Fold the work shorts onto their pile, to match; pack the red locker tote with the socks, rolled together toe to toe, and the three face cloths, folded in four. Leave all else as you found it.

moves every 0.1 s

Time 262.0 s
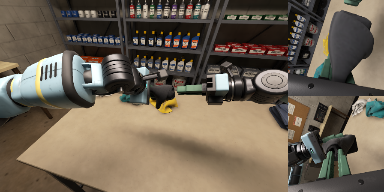C537 R529554328411528537544575550010e633530260 L510568342546568558490568427014e408540289 E494537

B486465474
B485464473
B485463471
B485461470
B484461471
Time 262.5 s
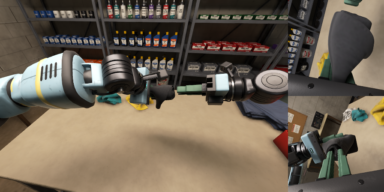C537 R529554328411528537544575550010e633530260 L510568342546568558490568427014e408540289 E494537

B484461471
B485461471
B485462471
B485463472
B486465473
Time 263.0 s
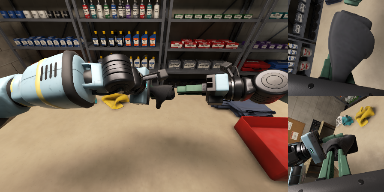C537 R529554328411527537544575550010e633530260 L510568341546568558490568427014e408540289 E494537

B487467475
B488469477
B488471478
B489473480
B491476482
